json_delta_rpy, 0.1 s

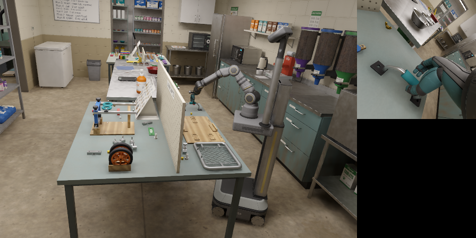R 566 -136 80, 0 0 -100, 45 -89 0, 36, tips 13 15 104, 18 64 105, 3 64 105. Base. Camera 202 2079 831, 20 -90 -38, -97 -24 8

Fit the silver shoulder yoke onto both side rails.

{}
